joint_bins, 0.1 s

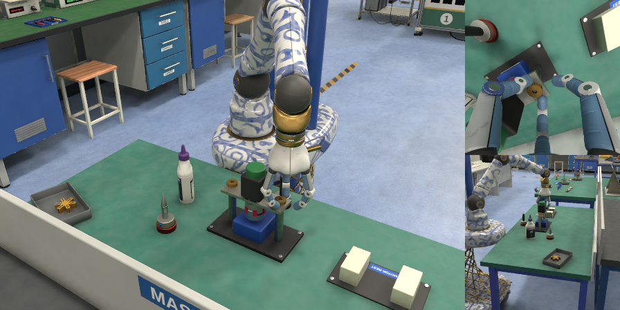R joints -54 32 -21 86 12 65 1, 449 325 132, -1 0 -100, 87 50 -1, 36, tips 0 -26 147, 22 13 147, -22 12 146. Torso joints 372. Base. Camera 1182 668 715, -72 -48 -50, -55 84 -1

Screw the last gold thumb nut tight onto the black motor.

130 127 131 129 126 127 115 62 128 127 129 128 128 128 128 128 128 128 128 128 128
